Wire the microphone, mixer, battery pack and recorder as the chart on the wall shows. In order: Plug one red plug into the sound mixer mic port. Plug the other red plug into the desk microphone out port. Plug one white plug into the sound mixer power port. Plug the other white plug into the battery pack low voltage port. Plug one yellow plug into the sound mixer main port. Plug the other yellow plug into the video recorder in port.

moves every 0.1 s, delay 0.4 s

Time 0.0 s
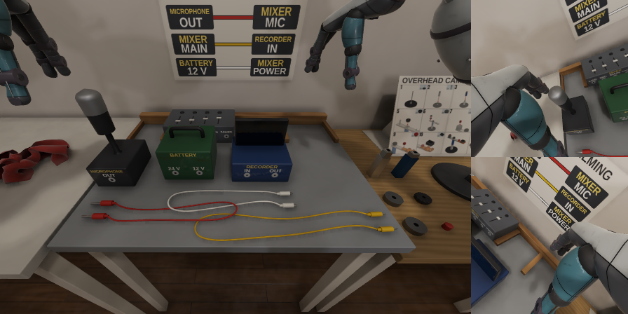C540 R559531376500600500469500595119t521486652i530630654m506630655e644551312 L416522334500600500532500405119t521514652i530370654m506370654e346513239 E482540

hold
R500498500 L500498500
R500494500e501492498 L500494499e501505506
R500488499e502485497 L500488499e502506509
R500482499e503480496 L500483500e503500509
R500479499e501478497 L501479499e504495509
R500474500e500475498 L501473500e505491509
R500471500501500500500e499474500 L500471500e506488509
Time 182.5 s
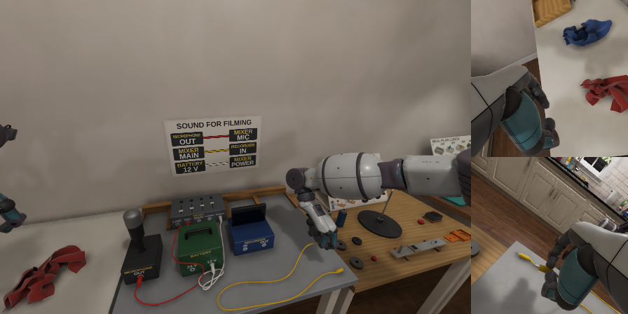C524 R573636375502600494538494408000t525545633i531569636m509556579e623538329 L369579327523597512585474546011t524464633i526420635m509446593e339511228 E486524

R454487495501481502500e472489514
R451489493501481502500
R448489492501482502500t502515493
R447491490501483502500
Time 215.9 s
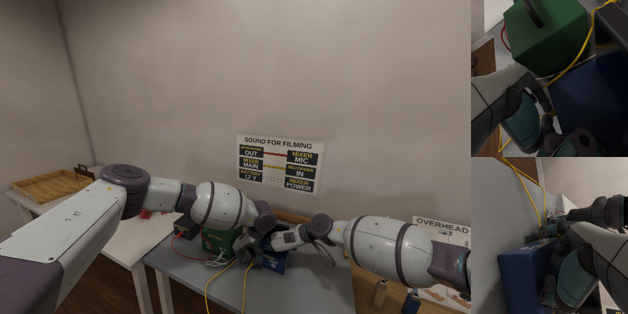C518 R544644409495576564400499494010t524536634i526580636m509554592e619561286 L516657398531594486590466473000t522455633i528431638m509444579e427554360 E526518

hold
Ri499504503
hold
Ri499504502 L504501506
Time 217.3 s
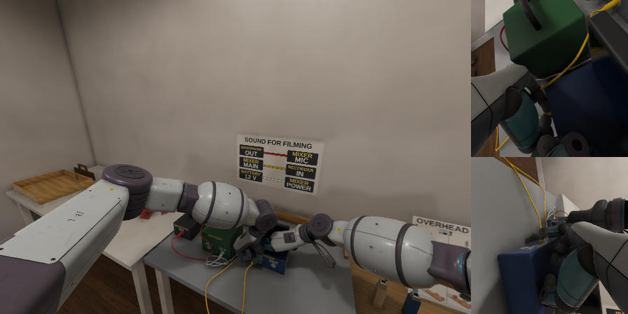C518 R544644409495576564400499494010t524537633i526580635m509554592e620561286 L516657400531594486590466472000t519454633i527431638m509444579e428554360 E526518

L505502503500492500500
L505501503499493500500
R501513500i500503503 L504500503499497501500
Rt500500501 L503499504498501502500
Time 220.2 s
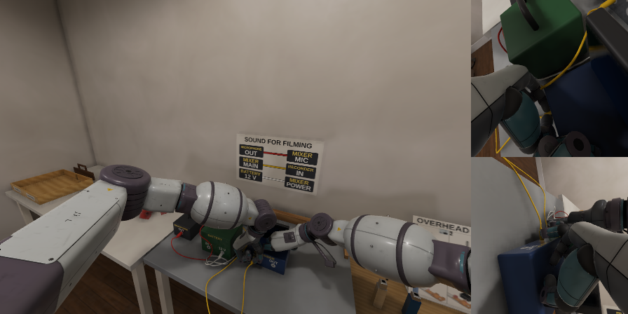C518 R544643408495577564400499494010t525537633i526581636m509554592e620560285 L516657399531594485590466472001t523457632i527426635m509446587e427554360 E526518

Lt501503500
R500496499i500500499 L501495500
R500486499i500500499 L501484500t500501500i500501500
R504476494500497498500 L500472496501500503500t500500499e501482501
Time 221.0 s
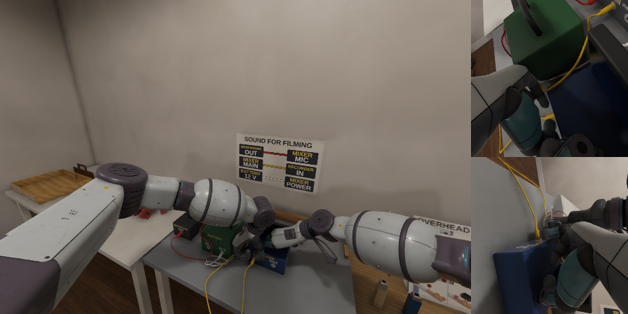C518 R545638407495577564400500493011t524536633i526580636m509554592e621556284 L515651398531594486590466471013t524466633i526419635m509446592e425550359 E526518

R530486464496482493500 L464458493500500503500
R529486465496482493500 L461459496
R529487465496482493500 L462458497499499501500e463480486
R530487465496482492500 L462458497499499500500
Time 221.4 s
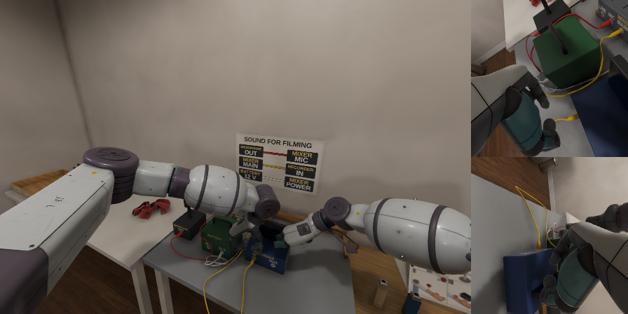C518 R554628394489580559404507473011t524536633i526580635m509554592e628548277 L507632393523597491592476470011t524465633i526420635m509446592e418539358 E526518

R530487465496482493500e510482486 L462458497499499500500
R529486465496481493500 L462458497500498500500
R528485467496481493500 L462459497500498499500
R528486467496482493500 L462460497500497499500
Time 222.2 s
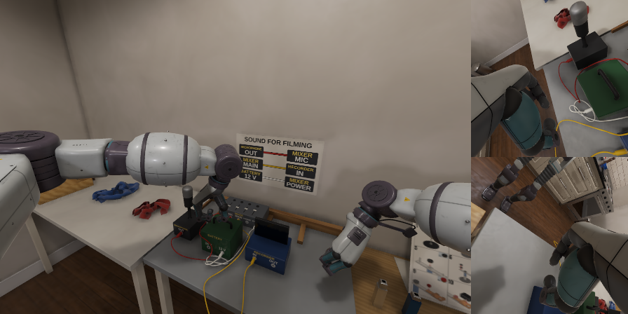C518 R578617364479587544433520428010t524536633i526580635m509554592e640536262 L476597390524597492593474474011t525464633i526420635m509446592e386528343 E526518

R527487467497482494500e508485484 L482483497500497501500e488499491
R527484468498482493500e507484484 L489488499
R528481469498481493500e507483480 L496491500
R529484468498481493500e507487481
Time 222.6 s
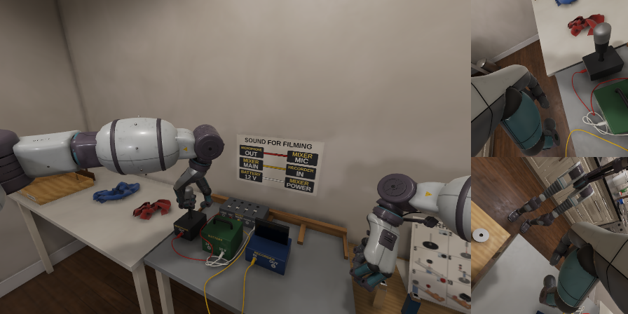C518 R589611351477590536456523413010t524536633i526580635m509554592e644531256 L464584389526596495594474480011t525464633i526420635m509446592e376527336 E526518

R529486469499481493500e508488478 L500502500
R530485470499482493500e508487476
R530483471500482494500e508488475
R530484470500481494500e508489473
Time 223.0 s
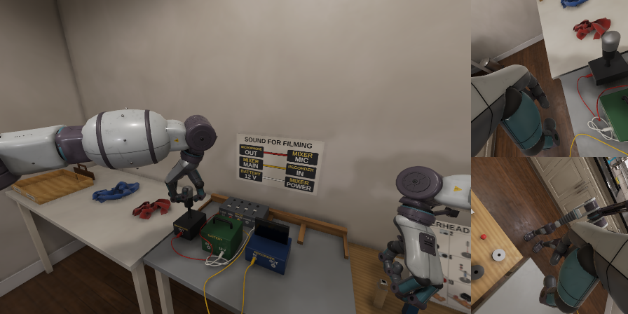C518 R599605338476593529479524405010t524536633i526580635m509554592e647526249 L461580388525597495595474481011t525464633i526420635m509446592e374525334 E526518

R531484470500481494500
R533482472501481494500
R534485472501482494500
R535484473502482494500
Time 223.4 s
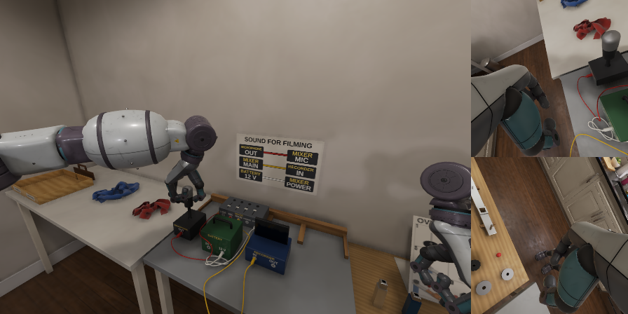C518 R613598324477595522510525404010t524536633i526580635m509554592e651520235 L461581387525597495595474481011t525464633i526420635m509446592e374525334 E526518

R535483473502481495500e508497460
R535484473502481495500e507499460
R536484474502482495500e506501459
R534485476502483496500e505503460
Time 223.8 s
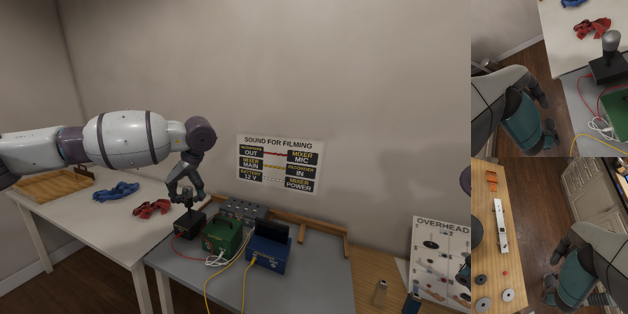C518 R627591312479596519537526411010t524536633i526580635m509554592e655519220 L461581388525597495595474481011t525464633i526420635m509446592e374525334 E526518

R530487478502485497500
R525488482502487497500
R520491486502489497500
R513494491502493498500
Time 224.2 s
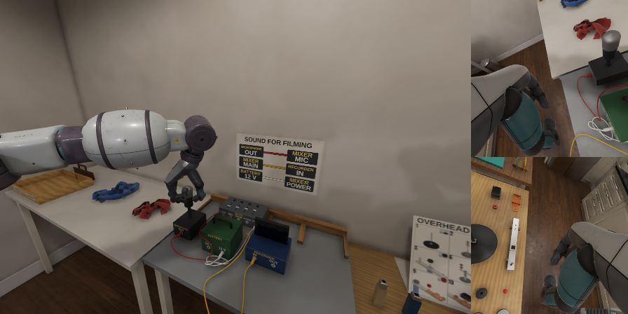C518 R641584301480596517561526425010t524536633i526580635m509554592e658519203 L461580388525597495595474481011t525464633i526420635m509446592e374525334 E526518

R506498496
hold
hold
hold
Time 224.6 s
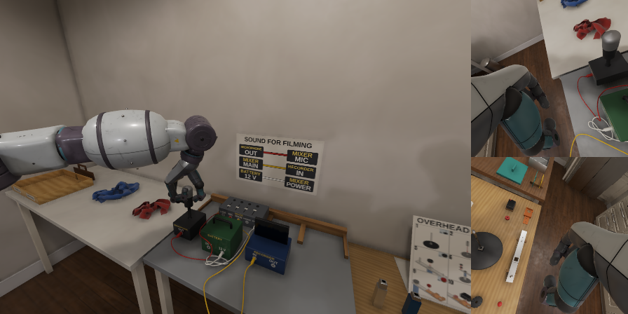C518 R649580295480596517572526436010t524536633i526580635m509554592e659522192 L461580388525597495595474481011t525464633i526420635m509446592e374525334 E526518

hold
hold
hold
hold
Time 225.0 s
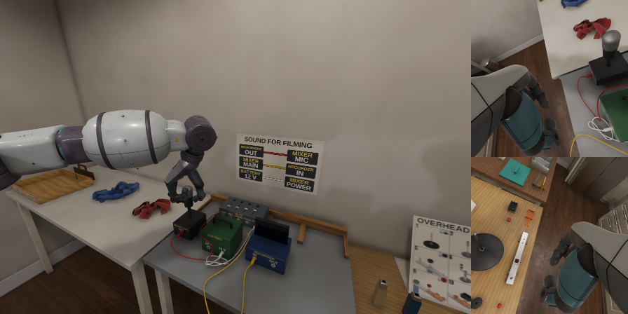C518 R650580295480597517573526436010t524536633i526580635m509554592e659522191 L461580388525597495595475481011t525464633i526420635m509446592e374525334 E526518

hold
hold
hold
hold
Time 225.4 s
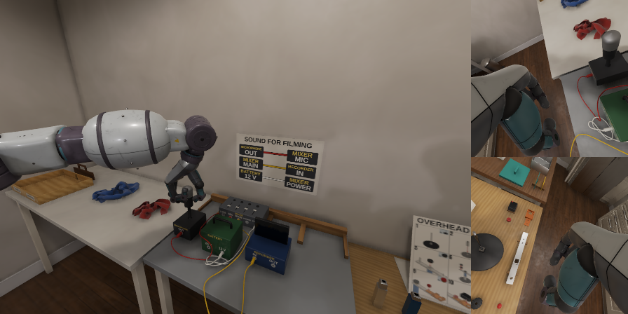C518 R650580295480597517573526436010t524536633i526580635m509554592e659522192 L461580388525597495595475481011t525464633i526420635m509446592e374525334 E526518

hold
hold
hold
hold
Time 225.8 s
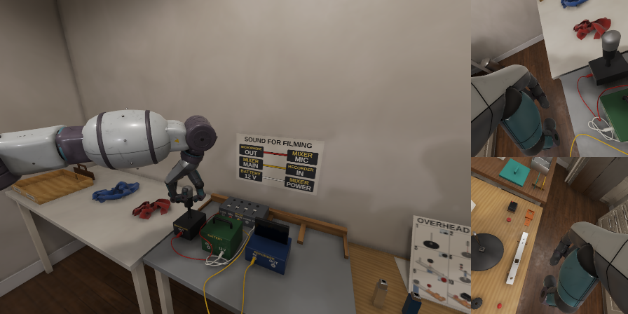C518 R650580295480597517573526436010t524536633i526580635m509554592e659522192 L461580388525597495595475481011t525464633i526420635m509446592e374525334 E526518

done
